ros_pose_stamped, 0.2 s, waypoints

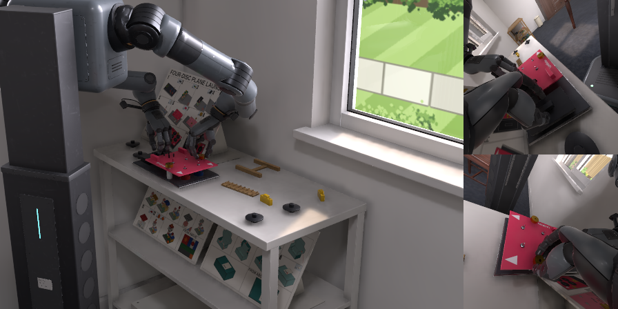R 451 -227 67, -1 0 -100, -50 87 1, 18, tips 17 30 123, 25 64 124, 6 65 125, -14 43 57. L 482 -46 55, 0 0 -100, 52 86 0, 30, tips 17 -24 123, 26 -71 124, 6 -71 124, -13 -40 67. Base. Camera -1542 -1036 849, 89 31 -34, 33 -94 0
right_pose: {position: {x: 0.4506, y: -0.2267, z: 0.0671}, orientation: {x: 0.257, y: -0.966, z: -0.003, w: 0.003}}
right_gripper: {position: 0.0180}
right_thumb: {thumb_x: 0.0169, thumb_y: 0.0297, thumb_z: 0.1233}
right_index: {index_x: 0.0250, index_y: 0.0637, index_z: 0.1243}
right_middle: {middle_x: 0.0056, middle_y: 0.0646, middle_z: 0.1246}
right_ring: {ring_x: -0.0136, ring_y: 0.0430, ring_z: 0.0566}
left_pose: {position: {x: 0.4823, y: -0.0458, z: 0.0554}, orientation: {x: -0.268, y: -0.963, z: 0.002, w: 0.002}}
left_gripper: {position: 0.0302}
left_thumb: {thumb_x: 0.0167, thumb_y: -0.0241, thumb_z: 0.1232}
left_index: {index_x: 0.0257, index_y: -0.0706, index_z: 0.1244}
left_middle: {middle_x: 0.0056, middle_y: -0.0711, middle_z: 0.1239}
left_ring: {ring_x: -0.0131, ring_y: -0.0402, ring_z: 0.0665}
base: {forward: 0.0000, left: 0.0000, turn_left: 0.000}

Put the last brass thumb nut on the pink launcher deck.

right_pose: {position: {x: 0.4509, y: -0.2262, z: 0.0670}, orientation: {x: 0.257, y: -0.966, z: -0.003, w: 0.003}}
right_gripper: {position: 0.0036}
right_thumb: {thumb_x: 0.0172, thumb_y: 0.0410, thumb_z: 0.1202}
right_index: {index_x: 0.0252, index_y: 0.0591, index_z: 0.1231}
right_middle: {middle_x: 0.0056, middle_y: 0.0578, middle_z: 0.1223}
right_ring: {ring_x: -0.0135, ring_y: 0.0430, ring_z: 0.0567}
left_pose: {position: {x: 0.4822, y: -0.0450, z: 0.0485}, orientation: {x: -0.269, y: -0.963, z: 0.001, w: 0.000}}
left_gripper: {position: 0.0315}
left_thumb: {thumb_x: 0.0166, thumb_y: -0.0235, thumb_z: 0.1232}
left_index: {index_x: 0.0257, index_y: -0.0709, index_z: 0.1253}
left_middle: {middle_x: 0.0056, middle_y: -0.0710, middle_z: 0.1239}
left_ring: {ring_x: -0.0133, ring_y: -0.0402, ring_z: 0.0662}
base: {forward: 0.0000, left: -0.0001, turn_left: 0.000}
